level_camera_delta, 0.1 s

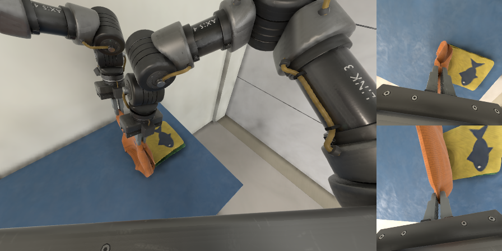R -161 405 245, -28 95 -10, 73 28 62, 7. L -276 405 380, -14 95 -27, 73 28 62, 7. Base. Head -3 53. Camera 1445, 0 80 61, 100 0 0

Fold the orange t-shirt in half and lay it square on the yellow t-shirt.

R488487491503501504499 L489486491496499498499 B500500500
